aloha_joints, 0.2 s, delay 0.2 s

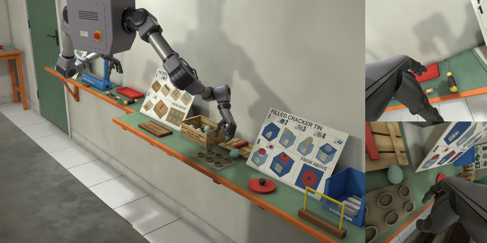R joints -31 52 98 29 -91 85, 156 -588 131, -51 25 -82, 3 -95 -30, 23, tips 15 20 125, 23 73 126, 5 43 74, -11 40 66, -27 38 59. L joints 1 25 108 21 -70 8, 488 386 229, 0 0 -100, -100 0 0, 96, tips 15 12 123, 26 -105 124, 5 -106 125, -16 -106 122, -40 -102 103. Torso joints 643. Base. Camera -1513 -1459 956, 78 51 -37, 55 -83 0
[0.010, 0.434, 1.890, 0.368, -1.229, 0.141, 1.00, 0.015, 0.012, 0.123, 0.026, -0.105, 0.124, 0.005, -0.106, 0.125, -0.016, -0.106, 0.122, -0.040, -0.102, 0.103, -0.548, 0.899, 1.713, 0.509, -1.594, 1.486, 0.24, 0.015, 0.020, 0.125, 0.023, 0.073, 0.126, 0.005, 0.043, 0.074, -0.011, 0.040, 0.066, -0.027, 0.038, 0.059, 0.643, 0.000, 0.000, 0.000]

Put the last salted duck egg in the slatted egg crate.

[0.005, 0.435, 1.894, 0.367, -1.230, 0.143, 1.00, 0.015, 0.012, 0.123, 0.026, -0.105, 0.124, 0.005, -0.106, 0.125, -0.016, -0.106, 0.122, -0.040, -0.102, 0.103, -0.555, 0.903, 1.716, 0.513, -1.591, 1.489, 0.24, 0.015, 0.020, 0.125, 0.023, 0.072, 0.126, 0.005, 0.044, 0.074, -0.012, 0.040, 0.065, -0.027, 0.038, 0.059, 0.643, 0.088, 0.026, 0.030]
